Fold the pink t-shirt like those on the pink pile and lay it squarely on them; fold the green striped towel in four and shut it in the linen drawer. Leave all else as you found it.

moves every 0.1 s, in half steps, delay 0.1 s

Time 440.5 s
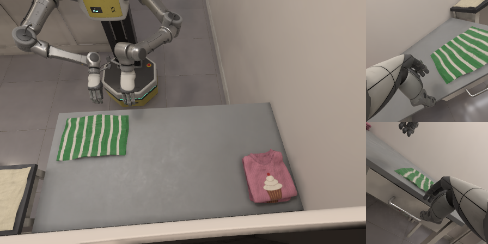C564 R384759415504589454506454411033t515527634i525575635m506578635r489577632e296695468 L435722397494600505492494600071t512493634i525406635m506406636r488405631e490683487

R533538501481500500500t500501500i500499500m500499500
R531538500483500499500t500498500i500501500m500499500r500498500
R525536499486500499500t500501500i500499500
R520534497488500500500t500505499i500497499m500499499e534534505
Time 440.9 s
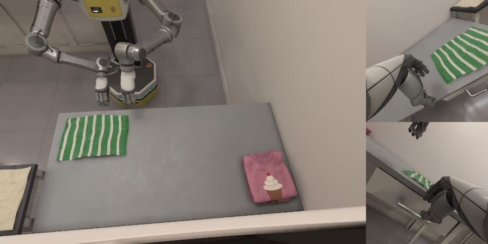C564 R391767414504583444506444418030t515528634i525574635m506576635r489575632e305704468 L435722397494600505492494600071t512493634i525406635m506406636r488405631e490683487

R513532494492500498500t500499500i500501500m500498500e528526504
R507530493t500501500i500499500m500499500
R503526489t500505499i500497500m500498500
R499522487500500500500t500507499
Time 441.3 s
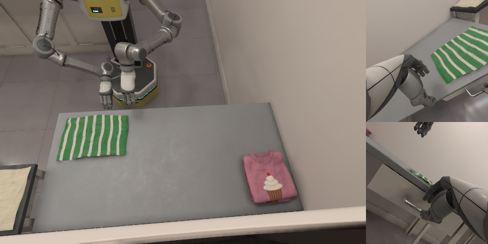C564 R393774412504580440505440420027t515530633i525572635m506575635r489574632e310710469 L435722397494600505492494600071t512493634i525406635m506406636r488405631e490683487

R499518487t499497501i500502501
R499516487i500504501m500500501
R499508491
hold
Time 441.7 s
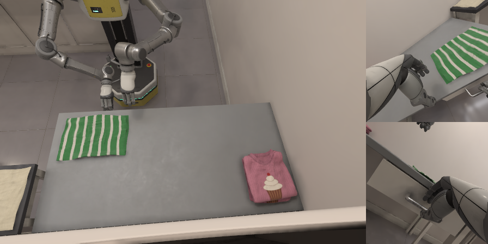C564 R394778409504580440505440420028t515529634i525573636m506574635r489574632e312713470 L435722397494600505492494600071t512493634i525406635m506406636r488405631e490683487

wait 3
R498504497t500501500i500499500m500498500r500498500
R500510493
R500516488
R500516488t500502500i500498500m500498500r500498500e513506502
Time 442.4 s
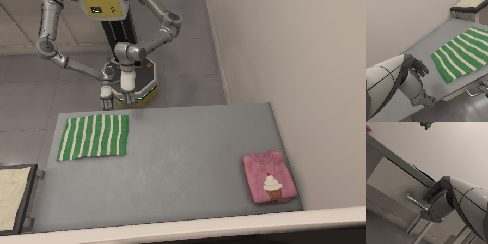C564 R394779408504580440505440420028t515529634i525573636m506572636r489573632e312714470 L435722397494600505492494600071t512493634i525406635m506406636r488405631e490683487

R498514489t500505499i500496499m500498499
R499510491t500502500m500498500r500498500
R499508491i500499500r500497500
R500506493t500505499i500497500m500499500r500494500
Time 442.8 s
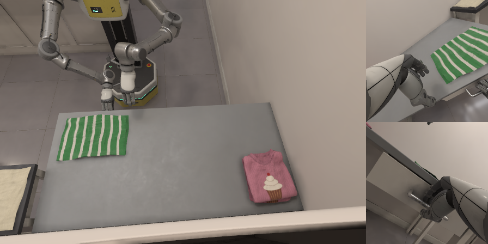C564 R394783406504580440505440420021t516532634i525569635m506570635r489571632e314715470 L435722397494600505492494600071t512493634i525406635m506406636r488405631e490683487

R499504494t501517495i499491497m500496498
R498504492t503528489i498484494m500494497
Rt503527488i498484494m500494498
Rt501518492i499492497r500498500
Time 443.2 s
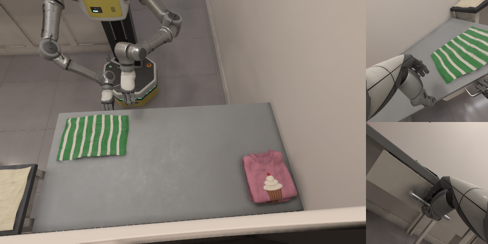C564 R394784404504580440505440420002t518543631i524560632m506563633r489565632e315716471 L435722397494600505492495600071t512493634i525406635m506406636r488405631e490683487

Rt501515494i500495499r500497500
Rt501519492i499493498m500498500
Rt501520490i499492497
Rt502523489i498490496m500496499r500497500
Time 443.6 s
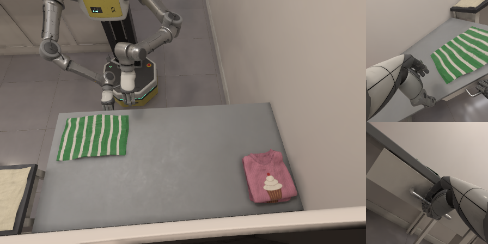C564 R394785404504580440505440420000t518546631i524556632m506558632r489562632e315717471 L435722397494600505492494600071t512493634i525406635m506406636r488405631e490683487

Rt502521491i499491497m500497500r500497500
Rt501520492
Rt501519492i499492497r500498500
Rt503515494i499494498r500497500
Rt502512496i499496499m500501501
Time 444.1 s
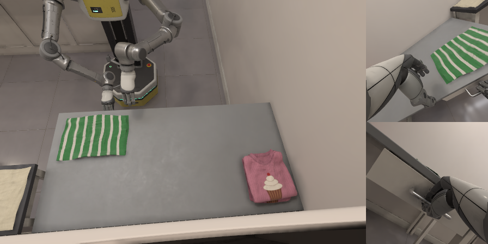C564 R394785404504580440505440420000t518545631i524556633m506556632r489558632e315717471 L435722397494600505492494600071t512493634i525406635m506406636r488405631e490683487

Rt503515494i499494498m500500501
Rt505524488i499489495m500497499
Rt505525487i499489494m500496498
Ri498489494m500496498r500499500
Rt505524487i497490495
hold
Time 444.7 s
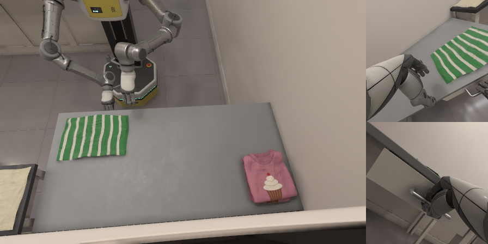C564 R394785404504580440505440420000t518546631i525555633m506554632r489556632e315717471 L435722397494600505492494600071t512493634i525406635m506406636r488405631e490683487

Rt505523487i498490495
hold
Rt505522487i498491495
Ri498492496
Rt505521488
Ri499492496
hold
Rt504520488i499493496
Ri498494497
hold
Rt504519489
Rt504519489
Ri499495498
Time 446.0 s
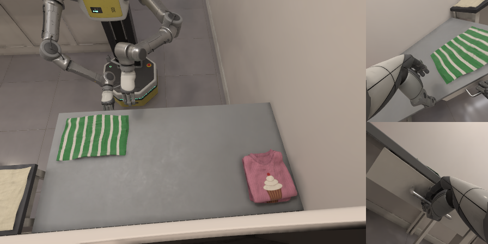C564 R394785404504580440505440420000t518545629i526555632m506553631r489556632e315717471 L435722397494600505492494600071t512493634i525406635m506406636r488405631e490683488

Rt504519489
hold
Rt504518489
hold
Ri499496498
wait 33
R499490505
R497490511
R499490517
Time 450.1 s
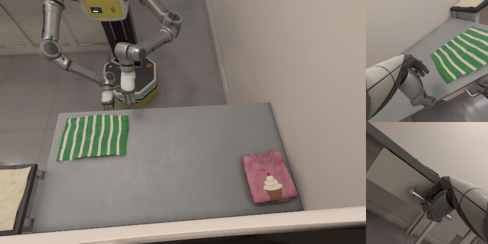C564 R394785404504580440505440421000t518544628i526554631m506552631r489556632e315717471 L435722397494600505492494600071t512493634i525406635m506406636r488405631e490683488

R497490523
R498492527t504520490i498495498
R498492532t504520491i497491496r500496498e497498499
R498490539t504519493i496488495m499496498r500493497e497498499
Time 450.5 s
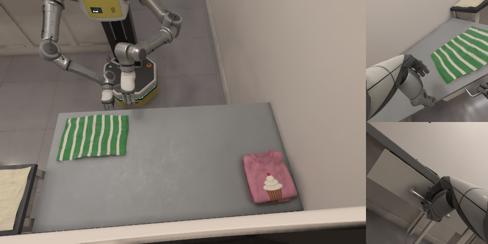C564 R394785406504580440505440420000t519547627i527557633m506554632r489558633e314717471 L435722397494600505492494600071t512493634i525406635m506406636r488405631e490683488

R498490543i495487494m499495497e496502500
R497492544t504519492i495486494e494504501
R498492543t504520491
R497492542i495484493
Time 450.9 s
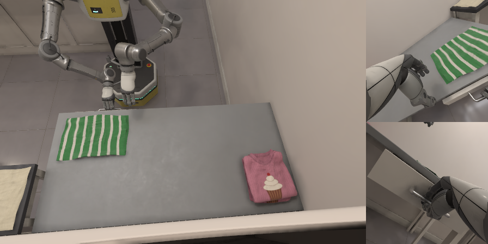C564 R393785412504580440505440420000t519548629i527558633m506555633r489558632e313717471 L435722397494600505492494600071t512493634i525406635m506406636r488405631e490683488

R498492539t504520491
R499492536
R499492533t504521490i495483492
R499492529
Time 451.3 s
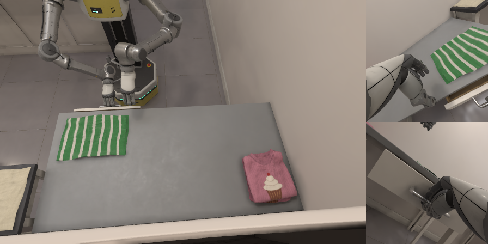C564 R393785417504580440505440420000t519548630i526558634m505555633r489558633e311719472 L435722397494600505492494600071t512493634i525406635m506406636r488405631e490683488

R498492524t502523490i493483492m500494497
R500492519t502524489
Rt502524488r500493497
R501492513t502525487i490483492
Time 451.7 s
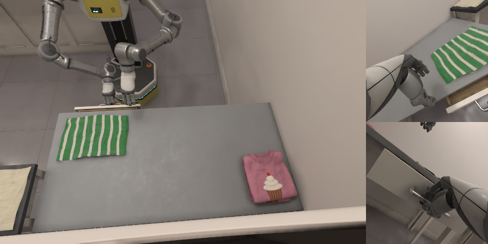C564 R393785420504580440505440420000t518548631i530556633m506554632r489556632e311719472 L435722397494600505492494600071t512493634i525406635m506406636r488405631e490683488

Rt502525487
Rt502525487i491482491
R500492519t503525487i491481491
R500492523t503525487m500494497e503498498
R499492529t502525487e503498498
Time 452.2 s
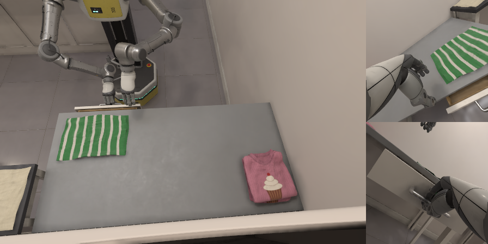C564 R393785420504580440505440420000t518548631i524557634m506554633r489557632e311720472 L435722397494600505492494600071t512493634i525406635m506406636r488405631e490683488

R500492531t502526487
R499492533t502526487r500493497
R499494536t502526487
R498494539t502526486
